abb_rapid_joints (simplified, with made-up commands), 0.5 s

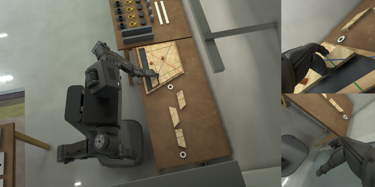R joints -60 4 -2 136 -1 -58 5, 129 -196 93, -32 0 -95, 95 0 -32, 81, tips 13 -10 103, 18 89 104, 3 90 105, -11 90 102, -24 88 86. L joints -34 48 -15 100 -46 -25 98, 325 376 40, 27 5 -96, -95 -16 -28, 43, tips 12 -12 104, 20 -68 105, 5 -68 105, -9 -35 47, -18 -35 43. Torso joints 927. Base. Camera 254 -398 1645, -2 38 -93, 100 -2 -3
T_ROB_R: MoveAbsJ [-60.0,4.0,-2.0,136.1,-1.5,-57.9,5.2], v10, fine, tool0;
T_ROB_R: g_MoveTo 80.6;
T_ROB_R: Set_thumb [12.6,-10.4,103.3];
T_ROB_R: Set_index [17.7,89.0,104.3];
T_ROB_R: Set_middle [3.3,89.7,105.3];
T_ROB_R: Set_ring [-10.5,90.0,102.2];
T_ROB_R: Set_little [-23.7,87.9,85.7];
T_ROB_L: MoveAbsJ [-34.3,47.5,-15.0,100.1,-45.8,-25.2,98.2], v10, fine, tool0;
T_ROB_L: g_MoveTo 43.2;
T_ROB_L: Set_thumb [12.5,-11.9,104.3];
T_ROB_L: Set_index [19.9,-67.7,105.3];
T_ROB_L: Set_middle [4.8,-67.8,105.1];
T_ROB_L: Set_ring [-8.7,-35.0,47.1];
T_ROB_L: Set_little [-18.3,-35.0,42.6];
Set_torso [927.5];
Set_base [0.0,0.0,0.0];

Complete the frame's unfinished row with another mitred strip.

T_ROB_R: MoveAbsJ [-59.9,4.0,-2.0,135.9,-1.5,-57.9,5.2], v10, fine, tool0;
T_ROB_R: Set_index [17.8,89.0,104.3];
T_ROB_R: Set_middle [3.3,89.6,105.3];
T_ROB_R: Set_ring [-10.6,89.9,102.2];
T_ROB_L: MoveAbsJ [-31.5,46.1,-16.1,96.8,-46.6,-23.8,98.2], v30, fine, tool0;
T_ROB_L: g_MoveTo 28.7;
T_ROB_L: Set_thumb [15.6,-47.4,92.4];
T_ROB_L: Set_index [18.8,-48.6,101.4];
T_ROB_L: Set_middle [4.4,-49.2,99.9];
T_ROB_L: Set_ring [-8.9,-35.2,47.0];
T_ROB_L: Set_little [-18.0,-35.0,42.5];
Set_base [0.1,0.1,0.0];
